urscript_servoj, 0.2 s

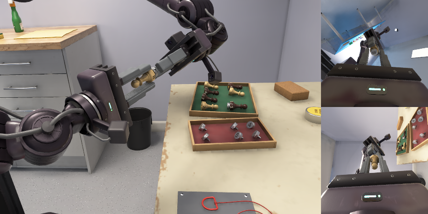R joints 47 6 -70 77 -19 28 -51, 444 285 194, -8 99 14, 6 14 -99, 26. L joints 31 89 -51 93 -27 76 6, 441 320 199, 11 -98 -14, 79 0 61, 31. Torso joints 692. Camera 803 -10 350, -67 61 -43, 69 72 -5
servoj([0.8206, 0.1095, -1.2254, 1.3388, -0.3272, 0.4883, -0.8910]) # right
rq_move(196) # right
servoj([0.5497, 1.5497, -0.8884, 1.6183, -0.4667, 1.3243, 0.1104]) # left
rq_move(183) # left
set_torso([0.692])

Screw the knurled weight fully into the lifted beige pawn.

servoj([0.8830, 0.1295, -1.3470, 1.3401, -0.1614, 0.5227, -1.2798]) # right
rq_move(255) # right
servoj([0.4793, 1.5531, -0.8140, 1.6251, -0.4660, 1.3130, 0.6165]) # left
